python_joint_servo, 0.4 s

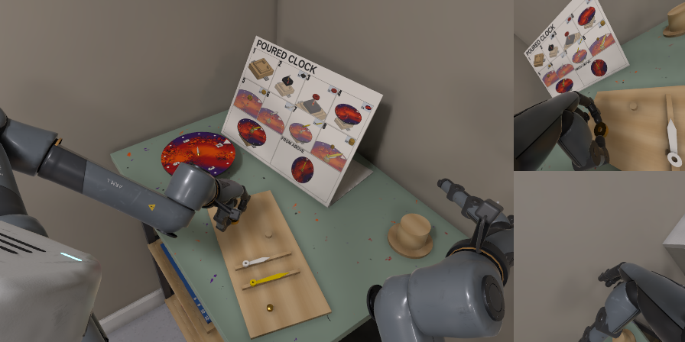R joints 36 24 -33 120 -5 -73 138, 636 -27 353, 67 73 -16, 70 -68 -21, 96, tips 17 -13 122, 29 106 123, 6 107 125, -18 107 121. L joints 19 104 -54 132 30 -49 97, 475 383 54, -1 0 -100, -91 -42 1, 11, tips 17 -27 108, 25 -63 109, 6 -45 65, -13 -42 58. Torso joints 679. Camera 129 -144 783, 46 57 -68, 77 -63 -1
right.servo_j([0.628, 0.417, -0.568, 2.092, -0.089, -1.277, 2.402])
right.gripper.move(0.096)
right.move_thumb(0.017, -0.013, 0.122)
right.move_index(0.029, 0.106, 0.123)
right.move_middle(0.006, 0.107, 0.125)
right.move_ring(-0.018, 0.107, 0.121)
left.servo_j([0.335, 1.811, -0.946, 2.299, 0.520, -0.861, 1.694])
left.gripper.move(0.011)
left.move_thumb(0.017, -0.027, 0.108)
left.move_index(0.025, -0.063, 0.109)
left.move_middle(0.006, -0.045, 0.065)
left.move_ring(-0.013, -0.042, 0.058)
torso.move(0.679)

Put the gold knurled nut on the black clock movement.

right.servo_j([0.627, 0.416, -0.569, 2.091, -0.089, -1.277, 2.402])
left.servo_j([0.452, 1.779, -0.906, 2.218, 0.760, -1.155, 1.851])
left.gripper.move(0.000)
left.move_thumb(0.017, -0.029, 0.107)
left.move_index(0.025, -0.060, 0.107)
